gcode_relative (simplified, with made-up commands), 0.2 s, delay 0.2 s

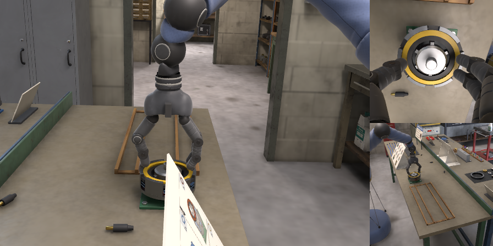R 621 -320 102, -2 0 -100, -100 -1 2, 87, tips 0 -56 177, 15 54 179, -15 54 178. Base. Camera 611 562 489, -3 -95 -32, -100 2 4

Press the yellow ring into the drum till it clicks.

G91 G1 X0.2 Y0.4 Z35.8 A0.0 B0.0 C0.0 S151.1
M100 (thumb) 0.0 -9.4 0.4
M100 (index) 0.0 8.4 0.4
M100 (middle) 0.0 8.3 0.3
